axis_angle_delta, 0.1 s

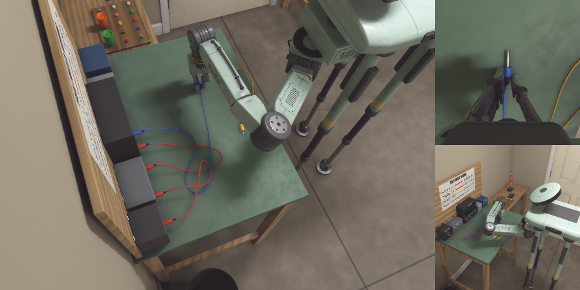R 573 -106 19, 0 0 -100, -99 15 0, 12. Base. Camera 858 616 1105, -21 -39 -90, -93 37 6

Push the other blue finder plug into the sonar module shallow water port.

position: 0.2 -0.1 0.7; gripper: 0.0
base: 0.0 0.0 0.0
